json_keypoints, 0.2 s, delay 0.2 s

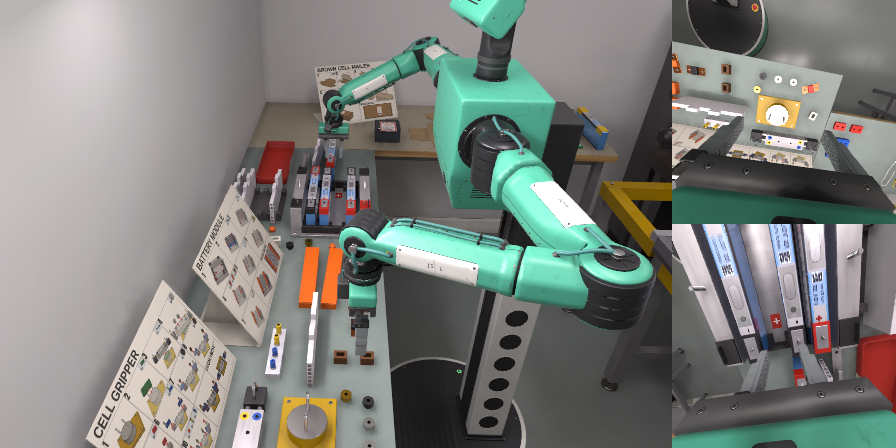R 435 -580 188, -1 -1 -100, 100 -1 -1, 42. L 353 504 352, 0 0 -100, 0 100 0, 110. Base. Camera 388 1228 1056, 2 -84 -55, -100 -3 1
{"right": {"points": [436.4, -578.7, 307.6, 404.2, -579.2, 188.0, 466.0, -580.0, 187.3]}, "left": {"points": [353.1, 503.9, 472.4, 353.4, 568.7, 352.3, 353.4, 438.7, 352.5]}, "base": [0.0, 0.0, 0.000]}

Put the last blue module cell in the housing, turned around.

{"right": {"points": [440.0, -584.1, 308.8, 407.8, -584.9, 189.1, 469.7, -585.7, 188.5]}, "left": {"points": [353.2, 504.0, 472.5, 353.5, 568.8, 352.4, 353.5, 438.8, 352.6]}}
